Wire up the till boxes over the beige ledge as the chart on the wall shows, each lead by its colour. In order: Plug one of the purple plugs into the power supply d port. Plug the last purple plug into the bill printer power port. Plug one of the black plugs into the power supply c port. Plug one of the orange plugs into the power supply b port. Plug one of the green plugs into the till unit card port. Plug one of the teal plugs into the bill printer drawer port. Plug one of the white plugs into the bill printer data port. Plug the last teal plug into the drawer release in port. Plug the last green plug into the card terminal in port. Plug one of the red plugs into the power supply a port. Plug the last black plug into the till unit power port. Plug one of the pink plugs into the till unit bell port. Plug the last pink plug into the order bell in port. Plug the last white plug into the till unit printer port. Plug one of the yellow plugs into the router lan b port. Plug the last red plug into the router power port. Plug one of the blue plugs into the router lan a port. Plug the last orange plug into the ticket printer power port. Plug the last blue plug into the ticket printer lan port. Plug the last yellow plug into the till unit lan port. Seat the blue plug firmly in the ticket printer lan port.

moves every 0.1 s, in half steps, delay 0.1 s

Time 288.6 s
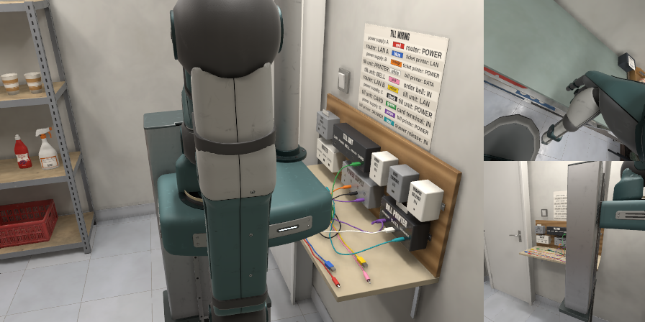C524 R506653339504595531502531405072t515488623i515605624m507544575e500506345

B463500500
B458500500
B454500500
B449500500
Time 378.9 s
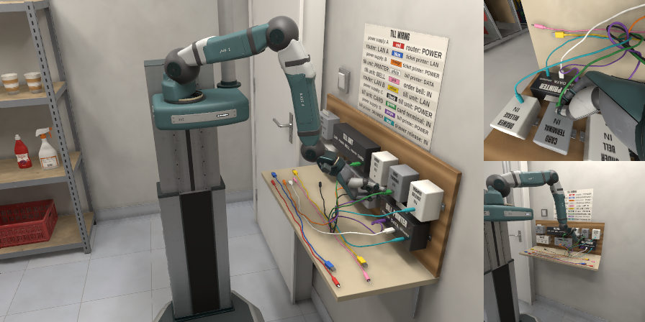C524 R602642510590494456511599509000t515539624i516557626m507546563e530531543

R511496504500498500500t504529487i506470485
R512496503499498503500t506538479i508463478
R513494505502498504500i508463478
R515494504m500500499
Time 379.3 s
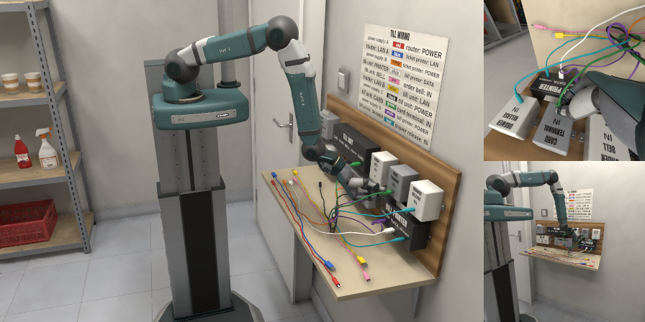C524 R602642510590496457509599509000t515539624i516556625m507545564e530531543

R517496503501498502500
R519496503501498502500
R517496503501498502500
hold
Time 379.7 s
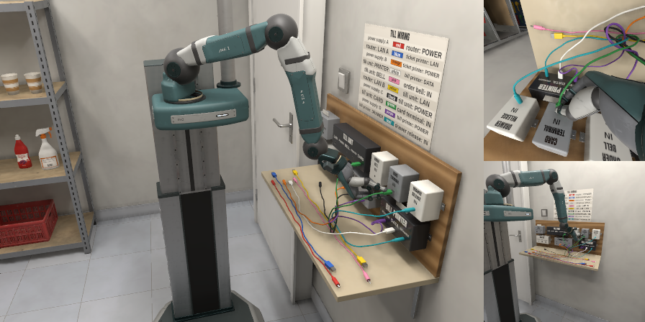C524 R603642510590498456507599511000t515539624i517556625m507545563e530530543

hold
R519496503
R521496504
R524496505
R526496504
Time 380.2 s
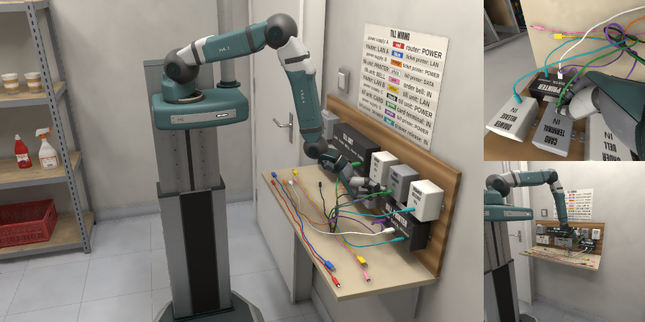C524 R603642510590499457507599511000t515539624i517556625m507545563e530530543

R528496503
R530496504
hold
hold
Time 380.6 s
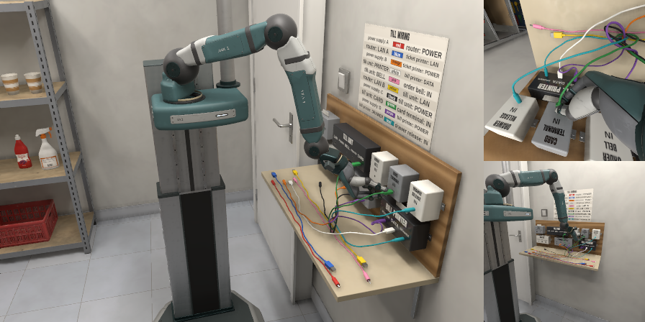C524 R604642511590499457507599511000t516539624i517556625m507545563e530530543

hold
R514498502
R507498501
R501498502500500500500
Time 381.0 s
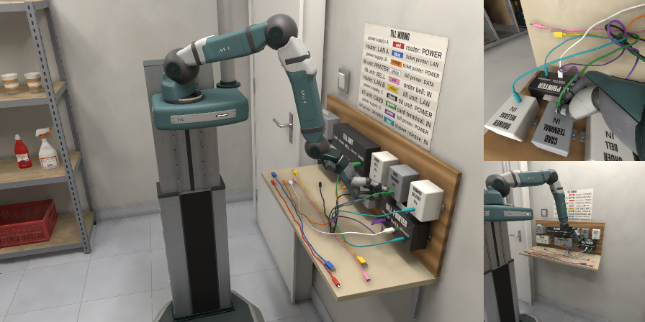C524 R604642510590499457507599511000t515539624i517555626m507545563e530530543

R496498500
R496498502500500500500
hold
R496500502
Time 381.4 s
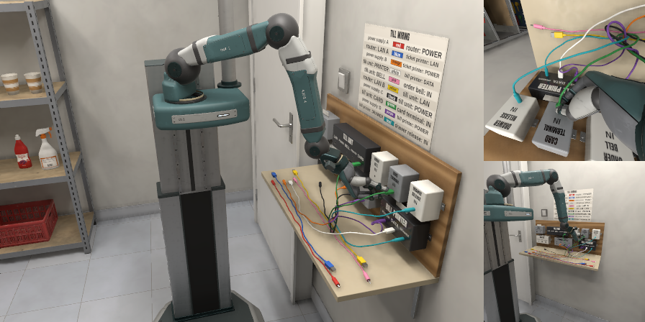C524 R604642510590499457506599511000t514539624i516556626m507545563e530530543

hold
Rt505529486i506471485
Rt502510496i502489496
Rt500499500i500501500
R497498503t500497500i500503500
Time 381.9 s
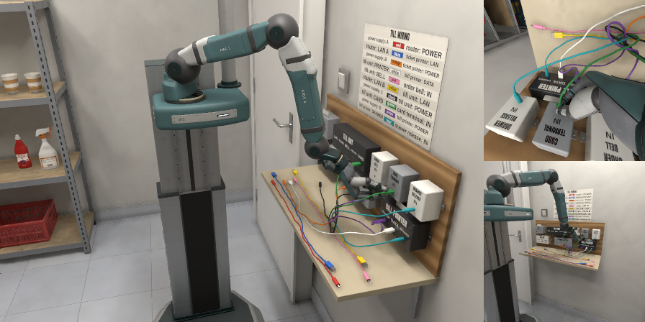C524 R604642510590499457506599511000t514538624i516556626m507545563e530530543

Rt500496500i499505500
Rt501491500i499508499m500499505
Rt501493500m500499504
Rt501496500i499503500m500499508
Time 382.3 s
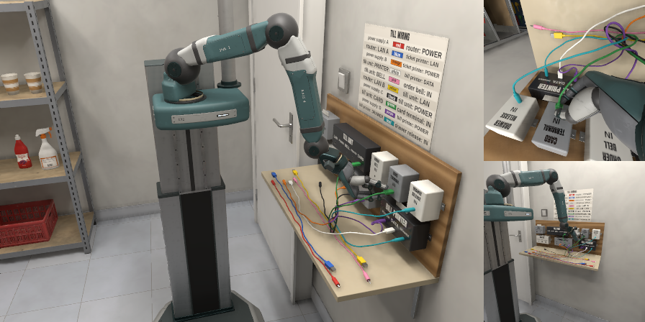C524 R603642511590499457506599511007t514531624i516563625m507544565e530529543

hold
Rm499501504
R496500502i500499500m499500502
R487498515m500500502
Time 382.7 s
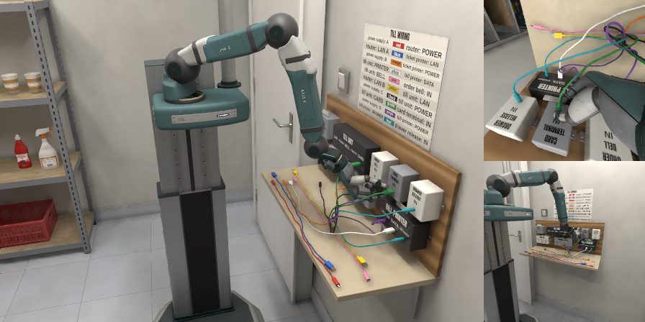C524 R603642511590499457506599511010t515529624i515565626m506544572e530529543

R477492528500498500500m500500502
R465470531504500498500m500500502
R459450527507504497500
R460448524515510494500
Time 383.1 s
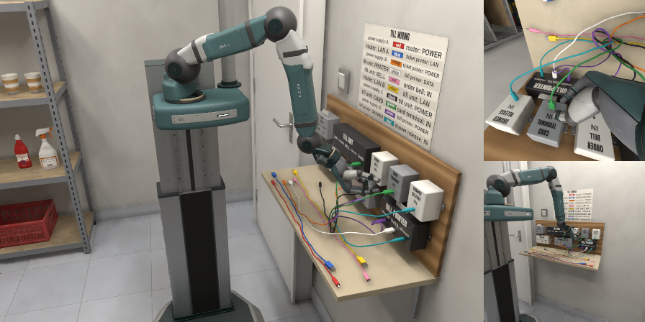C524 R598638516590499457507599513010t515529624i515565626m506543574e529525545

R464458523523514492500
R469468523526516490500
R470472522526518490500
R470474520528518490500
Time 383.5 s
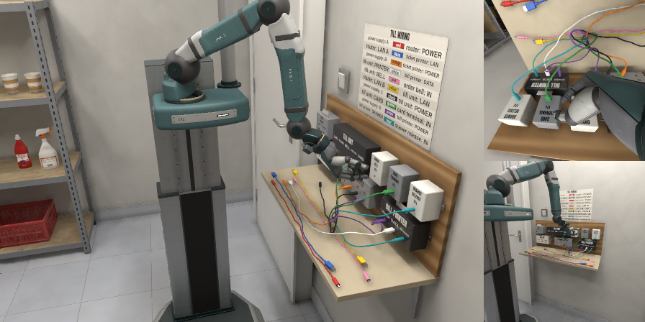C524 R590629520585502448515595528010t515529624i515565626m506543574e524514548

R470476520528518490500
R470476520526518490500
R470476522526516490500
R472476521526516490500
